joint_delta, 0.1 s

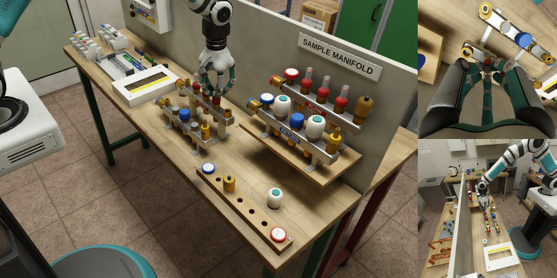R joints 8 39 93 0 48 -73, 636 -78 188, 0 0 -100, 41 91 0, 23, tips 0 -20 146, 19 -6 146, 11 16 147, -11 16 147, -19 -6 147. Torso joints 842. Base. Camera 93 -744 768, 45 59 -68, 78 -62 -2

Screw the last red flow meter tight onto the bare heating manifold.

R500500500500501231500t500500501i500500500m500500500r500500500l500500500 B500500500
